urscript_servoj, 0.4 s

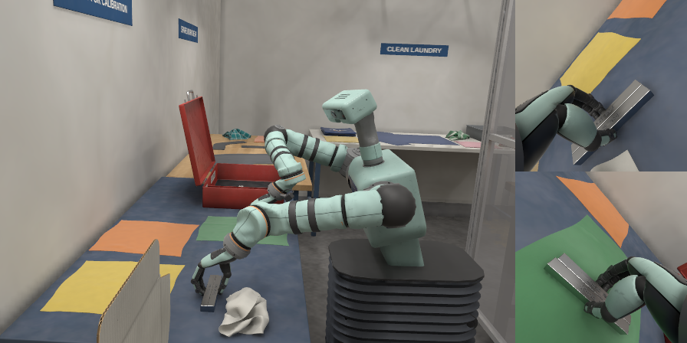R joints 122 34 -86 118 -148 109 -99, 458 37 15, 0 0 -100, 100 -7 0, 24, tips 13 22 104, 19 58 105, 4 59 103. L joints 88 111 -81 104 105 -47 32, 540 477 14, 0 0 -100, -100 -1 0, 24, tips 13 -24 103, 17 -60 105, 4 -61 104. Torso joints 121. Base. Camera 401 1452 528, 5 -97 -23, -100 -6 4
servoj([2.1211, 0.5959, -1.5091, 2.0635, -2.5794, 1.9103, -1.7259]) # right
rq_move(179) # right
set_thumb([0.013, 0.022, 0.104]) # right
set_index([0.019, 0.058, 0.105]) # right
set_middle([0.004, 0.059, 0.103]) # right
servoj([1.5378, 1.9299, -1.4190, 1.8223, 1.8290, -0.8214, 0.5667]) # left
rq_move(180) # left
set_thumb([0.013, -0.024, 0.103]) # left
set_index([0.017, -0.060, 0.105]) # left
set_middle([0.004, -0.061, 0.104]) # left
set_torso([0.121])
set_base([0.000, 0.000, 0.0000])

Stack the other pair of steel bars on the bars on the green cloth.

servoj([2.1232, 0.5958, -1.5091, 2.0645, -2.5791, 1.9120, -1.7258]) # right
rq_move(171) # right
set_thumb([0.013, 0.020, 0.104]) # right
set_index([0.019, 0.059, 0.105]) # right
set_middle([0.004, 0.060, 0.103]) # right
servoj([1.5377, 1.9308, -1.4190, 1.8235, 1.8285, -0.8225, 0.5688]) # left
rq_move(227) # left
set_thumb([0.017, -0.053, 0.090]) # left
set_index([0.017, -0.037, 0.097]) # left
set_middle([0.004, -0.051, 0.101]) # left
set_base([0.000, 0.000, 0.0002])
